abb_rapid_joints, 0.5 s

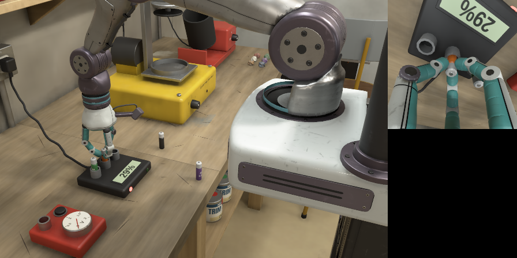R joints 3 68 81 31 -93, 490 -20 66, 0 0 -100, 0 100 0, 9, tips 0 -12 122, 9 5 121, -9 5 121. Torso joints 817. Camera 2 610 566, 33 -80 -49, -93 -38 0
MoveAbsJ [2.8,67.9,81.0,31.1,-92.8], vmax, fine, tool0;
g_MoveTo 9.1;
Set_thumb [0.0,-12.3,121.6];
Set_index [9.1,5.3,121.5];
Set_middle [-9.5,5.5,121.4];
Set_torso [817.5];

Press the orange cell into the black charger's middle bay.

MoveAbsJ [3.1,62.1,86.4,31.4,-93.1], vmax, fine, tool0;
g_MoveTo 42.2;
Set_thumb [0.0,-28.3,122.6];
Set_index [24.3,13.9,122.5];
Set_middle [-24.2,14.0,122.3];
